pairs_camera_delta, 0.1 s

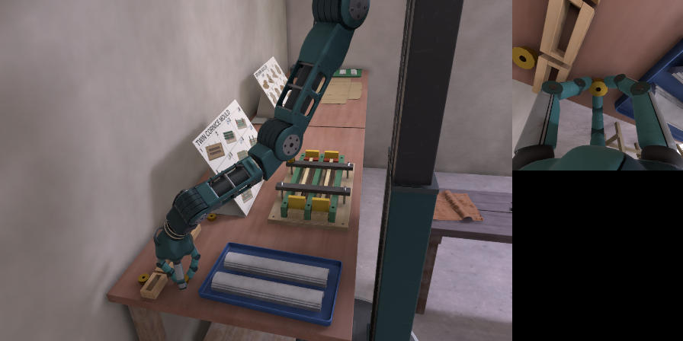R -191 279 942, 8 88 47, 96 7 -28, 22, tips 0 -19 151, 17 10 152, -17 10 152. Base. Camera 701, -8 -88 -47

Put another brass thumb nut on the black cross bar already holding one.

position x=+8 y=-24 z=+7 rotation rx=+0.1 ry=+2.9 rz=+1.0 grip=-15 thumb thumb_x=+0 thumb_y=+21 thumb_z=-12 index index_x=-29 index_y=-16 index_z=-20 middle middle_x=+29 middle_y=-17 middle_z=-20 | base forward=+0 left=+0 turn_left=+0.0
